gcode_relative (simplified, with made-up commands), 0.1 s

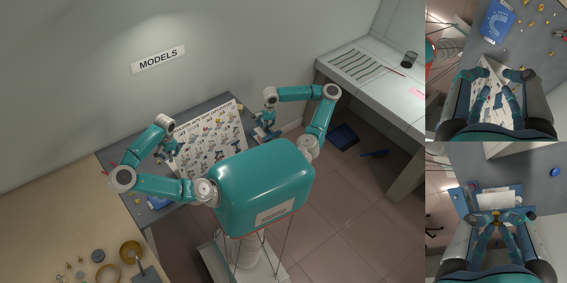R 356 -264 126, 0 -1 -100, 68 -73 1, 15, tips 0 -14 123, 15 0 123, 0 15 123, -13 0 123. L 310 303 230, 0 0 -100, 12 99 0, 34, tips 0 23 123, 24 0 123, 0 -24 123, -23 0 124. Base. Camera -627 569 1474, 57 -30 -77, -45 -89 2

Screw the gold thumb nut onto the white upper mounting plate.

T1 G91 G1 X0.0 Y0.0 Z0.0 A-0.1 B0.0 C-11.8 S13.7
T2 G91 G1 X0.0 Y0.0 Z0.0 A0.0 B0.0 C0.0 S33.7
